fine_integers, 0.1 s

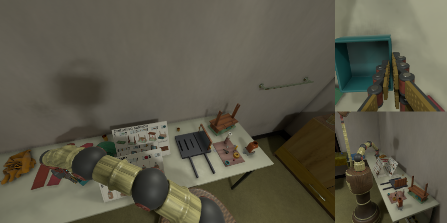R 654 483 94, -2 0 -100, -37 93 1, 4. Base. Head -33 43. Camera 50 154 1015, 61 -40 -68, -55 -84 1
65402,48319,9410,5960,-30697,-72,378,0,0,0,-5792,7493

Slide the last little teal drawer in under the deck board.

65470,48384,11523,5962,-30708,-59,1,5,-1,1,-5786,7497
